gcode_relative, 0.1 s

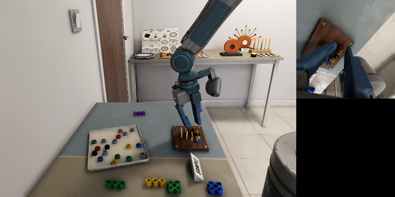R 392 -173 51, -22 -11 -97, -85 -47 25, 26. Base. Camera 426 544 432, 19 -91 -38, -98 -19 -3

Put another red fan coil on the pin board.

G91 G1 X14.1 Y4.3 Z6.2 A0.0 B0.0 C-1.2 S18.6
